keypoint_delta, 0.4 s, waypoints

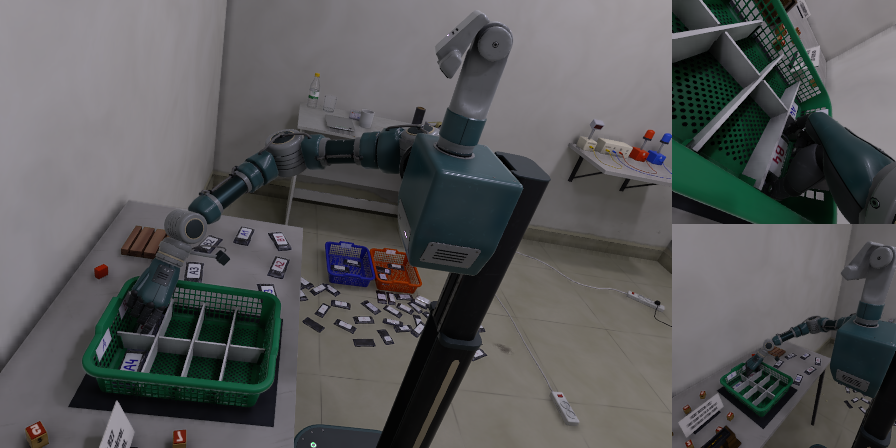R -258 757 764, -30 95 -4, 4 -3 -100, 57, tips 15 -2 124, 16 97 125, 7 43 74, -10 41 66, -21 39 60. Base. Camera 784, 10 49 87, 98 -21 0

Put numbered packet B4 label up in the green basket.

R500483499500499505501499496t499500500i499500500m500500500r500500500l500500500 B500500500
